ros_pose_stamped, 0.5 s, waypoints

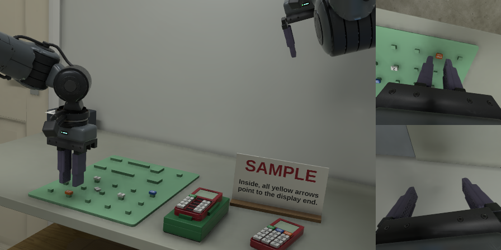R 595 -187 364, 30 -30 -91, -11 93 -34, 94. L 226 232 47, 0 0 -100, 0 100 0, 24. Base. Camera -502 -337 406, 90 38 -24, 40 -91 8
right_pose: {position: {x: 0.5947, y: -0.1869, z: 0.3637}, orientation: {x: -0.078, y: 0.973, z: -0.164, w: 0.140}}
right_gripper: {position: 0.0940}
left_pose: {position: {x: 0.2260, y: 0.2316, z: 0.0472}, orientation: {x: -0.001, y: 1.000, z: -0.001, w: 0.001}}
left_gripper: {position: 0.0240}
base: {forward: 0.0000, left: 0.0000, turn_left: 0.000}

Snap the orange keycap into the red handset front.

right_pose: {position: {x: 0.5948, y: -0.1870, z: 0.3638}, orientation: {x: -0.078, y: 0.973, z: -0.164, w: 0.140}}
left_pose: {position: {x: 0.2263, y: 0.2318, z: 0.0281}, orientation: {x: 0.003, y: 1.000, z: 0.001, w: 0.001}}
base: {forward: 0.0001, left: -0.0001, turn_left: 0.000}
